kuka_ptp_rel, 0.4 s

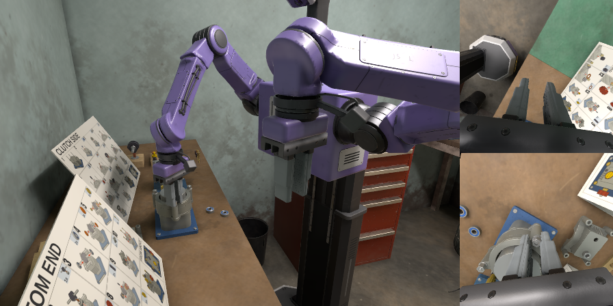R joints 139 -2 26 99 -8 -52 116, 487 -75 125, 0 0 -100, 90 43 0, 17. L joints 153 68 49 112 -21 -125 -4, 421 329 317, 0 0 -100, 100 7 0, 26. Torso joints 784. Base. Camera 718 639 534, -48 -81 -34, -86 51 -1

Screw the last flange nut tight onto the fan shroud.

R: PTP_REL {A1 -5.55, A2 8.93, A3 8.21, A4 0.09, A5 -14.58, A6 -5.99, A7 -32.73}
